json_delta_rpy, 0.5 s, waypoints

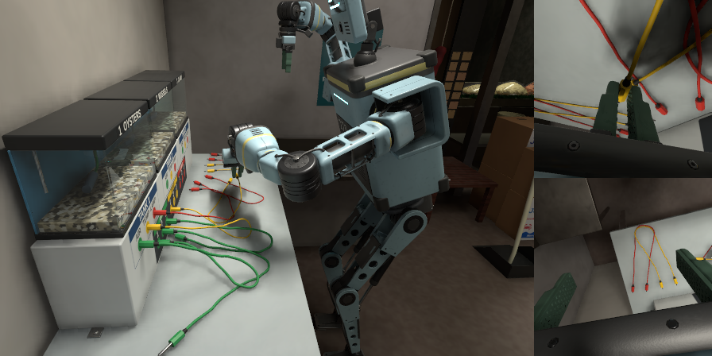R 295 -316 401, 0 0 -100, 0 100 0, 110. L 498 -7 61, 10 -48 -87, 98 20 0, 11. Base. Camera 479 1061 545, -8 -90 -42, -100 7 3

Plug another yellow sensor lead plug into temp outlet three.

{"right": {"position": {"x": -0.1, "y": 0.1, "z": 0.1}}, "left": {"position": {"x": 55.3, "y": 51.4, "z": 16.6}, "rotation": {"roll": 0.1, "pitch": -0.3, "yaw": 34.1}, "grip": 0.00}}
